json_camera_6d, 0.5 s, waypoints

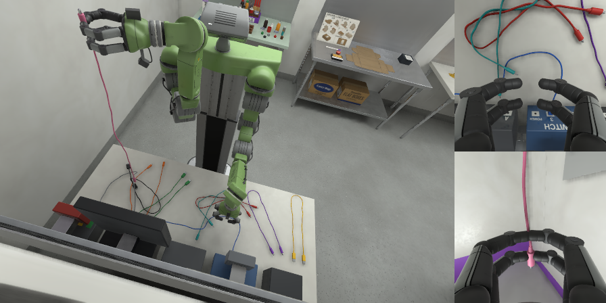R -338 -281 484, -96 11 -26, 23 81 -53, 0, tips 18 -5 129, 18 4 129, -18 11 129, -18 -10 129. L -7 319 1003, -15 61 78, 96 26 -2, 23, tips 18 19 131, 18 -20 130, -18 -20 131, -18 19 130. Base. Camera 1124, 14 -57 -81
{"right": {"position": [-0.338, -0.281, 0.484], "rotation": [-0.151, 0.573, 0.806, 0.232, 0.813, -0.534], "gripper": 0.000, "thumb": [0.018, -0.005, 0.129], "index": [0.018, 0.004, 0.129], "middle": [-0.018, 0.011, 0.129], "ring": [-0.018, -0.010, 0.129]}, "left": {"position": [-0.007, 0.319, 1.003], "rotation": [0.218, -0.748, 0.627, 0.964, 0.265, -0.019], "gripper": 0.023, "thumb": [0.018, 0.019, 0.131], "index": [0.018, -0.020, 0.130], "middle": [-0.018, -0.020, 0.131], "ring": [-0.018, 0.019, 0.130]}, "base": [0.000, 0.000, 0.000]}

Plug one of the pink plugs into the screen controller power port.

{"right": {"position": [-0.337, -0.285, 0.478], "rotation": [-0.165, 0.575, 0.801, 0.239, 0.811, -0.533], "gripper": 0.000, "thumb": [0.018, 0.015, 0.112], "index": [0.018, -0.027, 0.100], "middle": [-0.018, -0.020, 0.102], "ring": [-0.018, 0.022, 0.101]}, "left": {"position": [-0.007, 0.319, 1.003], "rotation": [0.218, -0.748, 0.627, 0.964, 0.265, -0.020], "gripper": 0.023, "thumb": [0.018, 0.019, 0.131], "index": [0.018, -0.020, 0.130], "middle": [-0.018, -0.020, 0.130], "ring": [-0.018, 0.019, 0.130]}, "base": [0.000, 0.000, 0.000]}
